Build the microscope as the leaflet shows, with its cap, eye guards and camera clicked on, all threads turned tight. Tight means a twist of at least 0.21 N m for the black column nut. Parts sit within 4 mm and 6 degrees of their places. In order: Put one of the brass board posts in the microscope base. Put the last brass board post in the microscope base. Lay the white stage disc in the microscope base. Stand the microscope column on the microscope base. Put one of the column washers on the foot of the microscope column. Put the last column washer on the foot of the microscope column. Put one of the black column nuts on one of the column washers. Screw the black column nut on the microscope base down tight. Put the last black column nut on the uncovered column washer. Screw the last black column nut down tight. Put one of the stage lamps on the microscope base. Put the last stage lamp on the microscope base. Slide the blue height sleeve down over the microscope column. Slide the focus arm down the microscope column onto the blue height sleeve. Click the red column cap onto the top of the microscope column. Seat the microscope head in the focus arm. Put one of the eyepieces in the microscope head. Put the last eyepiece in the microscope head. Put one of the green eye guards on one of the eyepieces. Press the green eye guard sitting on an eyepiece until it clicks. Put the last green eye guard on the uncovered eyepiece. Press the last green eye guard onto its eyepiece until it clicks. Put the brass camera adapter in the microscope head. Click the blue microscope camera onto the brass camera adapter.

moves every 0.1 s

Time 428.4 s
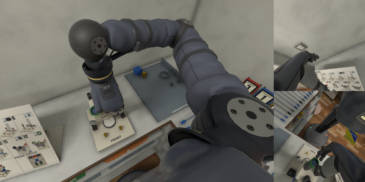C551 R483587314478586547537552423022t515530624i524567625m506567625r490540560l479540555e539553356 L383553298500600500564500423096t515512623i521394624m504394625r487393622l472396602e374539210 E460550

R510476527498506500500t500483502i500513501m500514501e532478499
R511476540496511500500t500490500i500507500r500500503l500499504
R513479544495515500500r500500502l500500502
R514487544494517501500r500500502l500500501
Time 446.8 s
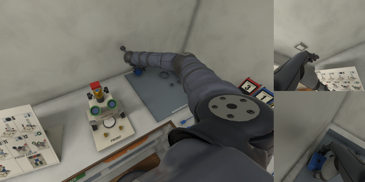C551 R505651426485597520580500560045t515517625i524576626m506576626r490541565l479539558e551581351 L383553298500600500564500423096t515512623i521394624m504394625r487393622l472396602e375539210 E460550

Rt504542485i498480495m499480493r500500497l501500497
Rt504543484i498477494m499477492r500500497l501501498
Rr500500497l501501498
R500498500r500500497l500500498
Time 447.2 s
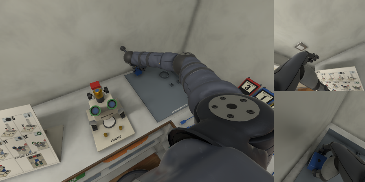C551 R505651426485597520580500560044t515518624i524576625m506576626r490540561l479540555e551581351 L383553298500600500564500423096t515512623i521394624m504394625r487393622l472396602e375539210 E460550

R500494500r500500497l500500498
R500489500
R500486500i497477494r500501497l500501498
R500484499
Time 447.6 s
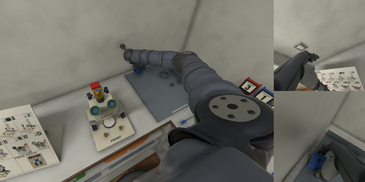C551 R505647426485597520580500560044t515518624i524576625m506576626r490541558l479541553e552580351 L383553298500600500564500423096t515512623i521394624m504394625r487393622l472396602e375539210 E460550

R500485500
R500488500r499501499l500501499
hold
R500497500
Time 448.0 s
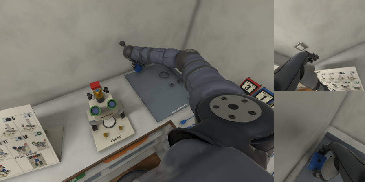C551 R505643426485597520580500560044t515518624i524576625m506576626r490542556l478542551e553578352 L383553298500600500564500423096t515512623i521394624m504394625r487393622l472396602e375539209 E460550

Rr500501499
R500499499
hold
R500498498
R496491490500499500500
R491483479500496500500e512491501
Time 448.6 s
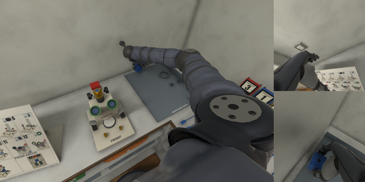C551 R504642424485597520580500560044t515518624i524576625m506576626r490542556l478542551e554577351 L383553298500600500564500423096t515512623i521394624m504394625r487393622l472396602e375539209 E460550

R487475469501492501500e520487500
R485469462501487500500e523486499
R484467459500484500500e523486498
R483468460500482500500
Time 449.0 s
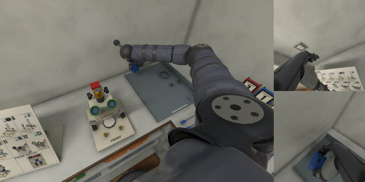C551 R498630410481596519569499573044t515518624i524576625m506576626r490542556l478542551e563572351 L383553298500600500564500423096t515512623i521394624m504394625r487393622l472396602e375539210 E460550

R484470462500481500500
R485471464500481500500
R485472465500481501500
R486473466500481501500
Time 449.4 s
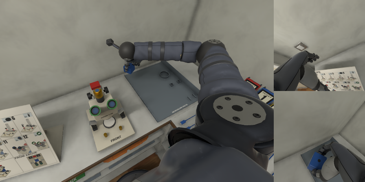C551 R491618394477596514546499589044t515518624i524576625m506576626r490542556l478542551e570567350 L383553298500600500564500423096t515512623i521394624m504394625r487393622l472396602e375539210 E460550

R486473467500481500500
R486474468500481500500
R486474468500481501500e508489498
R486474468500481501500e505487499
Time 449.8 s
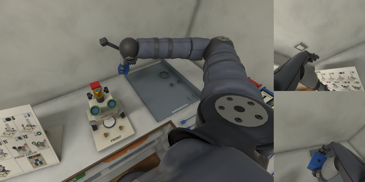C551 R485607380473596507520498598044t515518624i524576625m506576626r490542556l478542551e574564349 L384553298500600500564500423096t515512623i521394624m504394625r487393622l472396602e375539210 E460550

R487474468500481500500e505491499
R487474468500481500500e502494499
R486473467500482501500e500492501
R485473466500482501500e497492502
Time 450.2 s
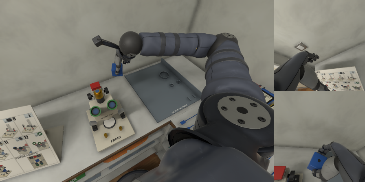C551 R479596366472596500493498600044t515518624i524576625m506576626r490542556l478542551e575560349 L383553298500600500564500423096t515512623i521394624m504394625r487393622l472396602e374539210 E460550

R484471464500481501500e495493503
R483469462499481501500e489489504
R483470460499482500500e485488507
R482470459500484501500e480488508
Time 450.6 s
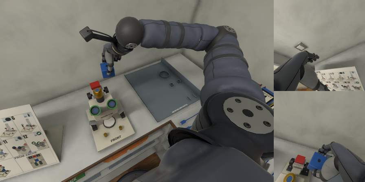C551 R472583350472596492466498594044t515518624i524576625m506576625r490542556l478542551e571555351 L383553298500600500564500423096t515512623i521394624m504394625r487393622l472396602e375539210 E460550

R482485459500487500500
R483499462500491500500
R487511471
R491515480
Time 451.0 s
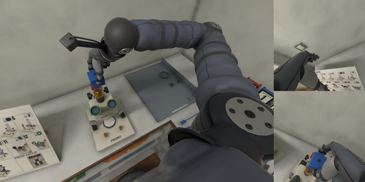C551 R466581335473596489454497588044t515518624i524576625m506576625r490542556l478542551e560555354 L383553298500600500564500423096t515512623i521394624m504394625r487393622l472396602e375539210 E460550

R496511490499499501500
hold
R501500500500500500500
hold
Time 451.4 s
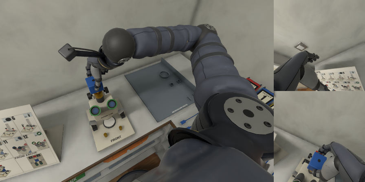C551 R464585331473596488453497588044t515518624i524576625m506576625r490542556l478542551e558557354 L383553298500600500564500423096t515512623i521394624m504394625r487393622l472396602e374539210 E460550

hold
Rt503542484r500501500
R500501501500501499500
R500503501500501498500
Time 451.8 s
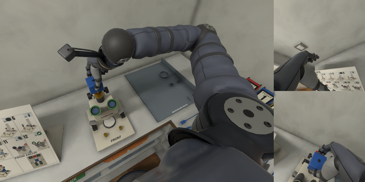C551 R464585332473596488453497588044t515518624i524576625m506576626r490543556l478542551e558557354 L384553298500600500564500423096t515512623i521394624m504394625r487393622l472396602e375539210 E460550

R500504500
R500505500
R500505500
R500504500
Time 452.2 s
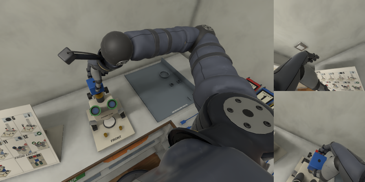C551 R464587332475596489454498589044t514518624i524576625m506576626r490543556l478542551e557557354 L384553298500600500564500423096t515512623i521394624m504394625r487393622l472396602e375539210 E460550

R500502500
hold
hold
R500500499t505546481i498475493m499476491
R500502500t505548479i498474492m499474490
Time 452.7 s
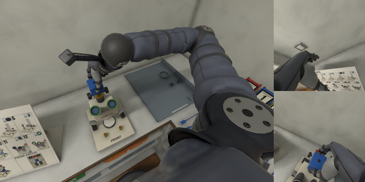C551 R464588332475596489454498589044t514518624i524576625m506576625r490543556l478542551e557558354 L383553298500600500564500423096t515512623i521394624m504394625r487393622l472396602e375539210 E460550

R500505500t505549479i498473493
R501507500
R501510500
R500512500
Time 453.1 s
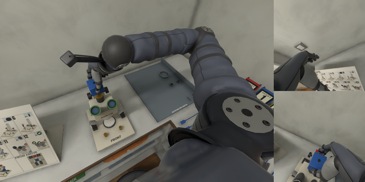C551 R463589332474596489454497589043t515518624i525576626m505576625r490543556l478542551e557559355 L383553298500600500564500423096t515512623i521394624m504394625r487393622l472396602e374539210 E460550

R500514501
R500516501
R500517501
R500518501
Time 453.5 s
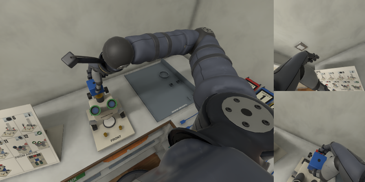C550 R463589333473596490454496589043t516518624i525576625m506576625r490543556l478542551e557559355 L383553298500600500564500423096t515512623i521394624m504394625r487393622l472396602e374539211 E460550

R500518501
R500518501
R499519500
hold
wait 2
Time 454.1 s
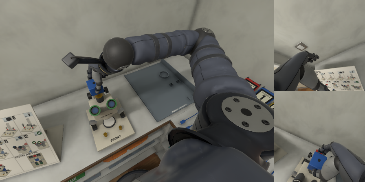C550 R463589333472596490454496589043t516518624i525576625m506576625r490543556l478542551e557560355 L383553298500600500564500423096t515512623i521394624m504394625r487393622l472396602e374539211 E460550

R500497502
R501493500t503539487i497479495m500480494
Rt501514498i499493499m500493498
R501497498t502499500i500501500m500500499
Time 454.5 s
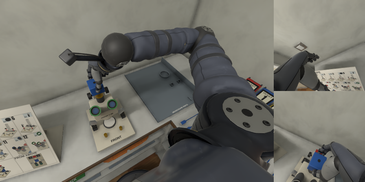C551 R464588332475596488454499589045t515516625i524576626m506576625r490543556l478542551e558558354 L384553298500600500564500423096t515512623i521394624m504394625r487393622l472396602e375539209 E460550

Rt501498500i501502500m500502500
Rt501498500i501503500m500503500
Rt501497499i500504500m500503500
Rt500491500i499510500m500510500r500498503l501498502
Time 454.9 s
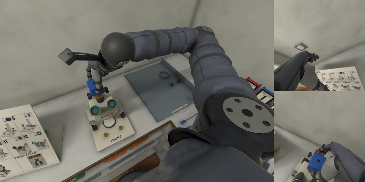C551 R464587332474596489454498589053t516513624i525581626m506580625r490543556l478542551e557558354 L384553298500600500564500423096t515512623i521394624m504394625r487393622l472396602e375539210 E460550

Rt499493500i499507500m500508500r500499503l500499503
R501500500t499497500i499502500m500504500r500498506l500498506
Rm500498500r500500504
R500499500r500500502l500500503
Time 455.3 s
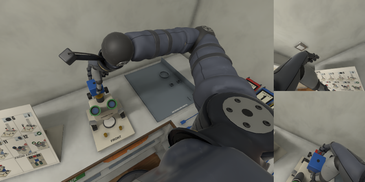C551 R464587332474596489454498589063t515508624i524586626m506586625r490541562l478539557e557558354 L383553298500600500564500423096t515512623i521394624m504394625r487393622l472396602e375539210 E460550

R500491500r500500502l501500502
R500482500t500496500i500504500m500504500
R500475499t500489500i500512500m500512500r500500502
R501471499r500500502l500500501
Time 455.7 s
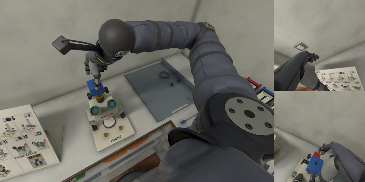C551 R464579332475596489454498589077t515501624i524594626m506593626r490541564l479539559e556555355 L383553298500600500564500423096t515512623i521394624m504394625r487393622l472396602e375539210 E460550

R500465499
R500461500r500499501e493478500
R500465500r500499501
R500473500
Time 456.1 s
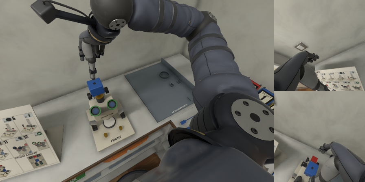C551 R464565332475596489454498589085t515497624i524597626m506597625r490540566l478539559e554547355 L383553298500600500564500423096t515512623i521394624m504394625r487393622l472396602e375539210 E460550

R500489500
R500501500
R500505500
hold
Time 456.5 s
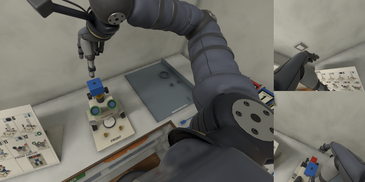C551 R464564332475596489454498589085t515497624i524597626m506597625r490540566l479539559e553546355 L383553298500600500564500423096t515512623i521394624m504394625r487393622l472396602e375539209 E460550

hold
hold
hold
hold
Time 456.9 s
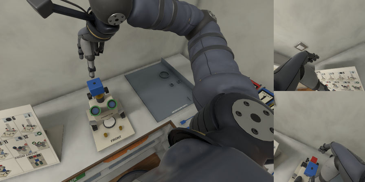C551 R464564332475596489454498589085t515497624i524597626m506597625r490540566l479539559e553546355 L383553298500600500564500423096t515512623i521394624m504394625r487393622l472396602e375539210 E460550

hold
hold
hold
hold
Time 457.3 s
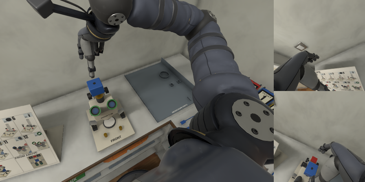C551 R464564332475596489454498589085t515497624i524597626m506597625r490540566l479539559e553547355 L383553298500600500564500423096t515512623i521394624m504394625r487393622l472396602e375539210 E460550

done
